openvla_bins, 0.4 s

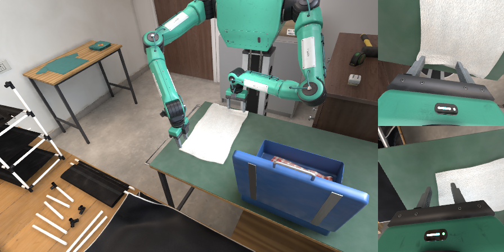R -32 75 1139, 15 71 68, 47 -66 59, 50. L 273 -101 1316, 12 75 65, -86 -24 44, 80. Base. Camera 1610, -11 -75 -65

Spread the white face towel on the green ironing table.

128 128 128 128 128 128 116 135 136 148 128 127 127 180 128 128 128
